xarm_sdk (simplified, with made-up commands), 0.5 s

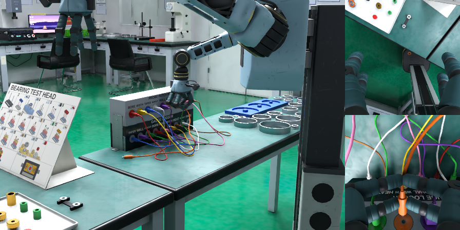R 389 -476 126, 1 -1 -100, 49 87 0, 0, tips 19 -5 108, 19 6 108, -19 11 107, -19 -11 107. L 522 226 443, 0 0 -100, 0 -100 0, 112, tips 19 66 131, 19 -66 131, -19 -66 131, -19 66 131. Base. Camera 69 1251 538, 19 -95 -24, -98 -20 0
right.set_servo_cartesian([388.8, -475.6, 126.3, 180.0, 0.9, 150.8])
right.set_gripper_position(0)
right.move_thumb(18.6, -5.2, 108.0)
right.move_index(18.6, 6.3, 108.0)
right.move_middle(-18.6, 10.8, 107.0)
right.move_ring(-18.6, -11.0, 106.9)
left.set_servo_cartesian([521.6, 226.3, 442.7, -180.0, 0.1, 0.1])
left.set_gripper_position(850)
left.move_thumb(18.6, 66.1, 131.0)
left.move_index(18.6, -66.1, 131.0)
left.move_middle(-18.6, -66.1, 131.0)
left.move_ring(-18.6, 66.1, 131.0)
base.move(0.0, 0.0, 0.0)

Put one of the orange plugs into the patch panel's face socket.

right.set_servo_cartesian([394.3, -477.2, 129.6, 179.9, -0.6, 150.9])
right.move_thumb(18.6, 5.5, 98.6)
right.move_index(18.6, -9.9, 93.1)
right.move_middle(-18.6, -4.5, 94.5)
right.move_ring(-18.6, 4.4, 94.4)
left.set_servo_cartesian([521.7, 226.2, 442.6, -180.0, 0.1, 0.1])
base.move(0.2, -0.1, 0.0)
